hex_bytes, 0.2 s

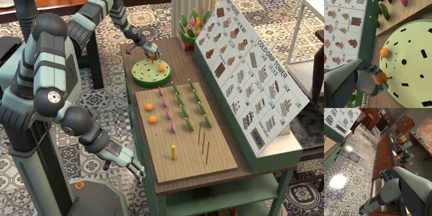R -116 776 589, 0 100 0, 97 0 -24, 81, tips 13 -10 103, 18 89 104, 3 90 105, -11 90 102. L -73 1133 1607, 6 94 34, -97 -3 23, 27, tips 13 -20 104, 20 -60 105, 5 -59 105, -8 -34 52. Base. Camera 1214, -1 68 73, 100 2 0

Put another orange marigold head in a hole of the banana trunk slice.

80080080080080080000080080080080080080080080080080080080080D7FB829800800800B58800800800800800800800800800800800800800800800
